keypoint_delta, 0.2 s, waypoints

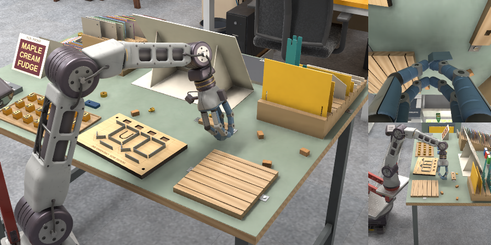R 96 860 1329, 33 92 -22, 54 1 84, 0, tips 18 -7 146, 18 6 146, -18 5 146, -18 -6 146. Base. Camera 1758, -1 53 85, 100 3 0

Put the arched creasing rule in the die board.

R470486505498499495502499503t500508496i500487494m500488494r500512494 B500500500
